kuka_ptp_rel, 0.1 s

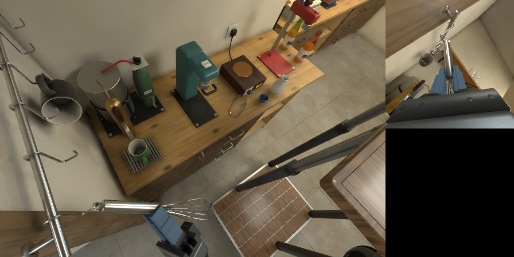R joints -20 61 72 129 19 -16 27, 666 -411 1361, 12 -85 52, -45 42 79, 19. Torso joints 376. Camera 626 -390 1749, -29 -32 -90, -83 55 8

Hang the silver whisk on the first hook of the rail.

PTP_REL {A1 1.37, A2 -3.09, A3 -1.50, A4 -1.62, A5 3.70, A6 3.15, A7 2.12}
GRIP(0.2)
